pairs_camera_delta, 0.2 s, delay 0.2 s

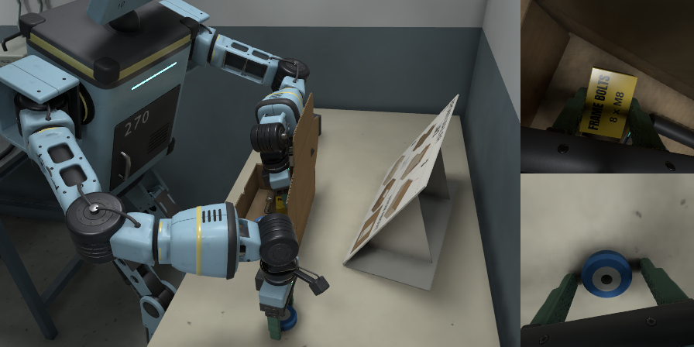R 44 288 921, 7 83 56, -32 55 -77, 80. L 78 78 1213, 28 79 54, 0 57 -82, 49. Base. Camera 771, -8 -83 -56

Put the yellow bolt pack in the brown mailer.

R: rotation rx=-0.1 ry=+0.0 rz=-0.1 grip=-41 | L: grip=+21
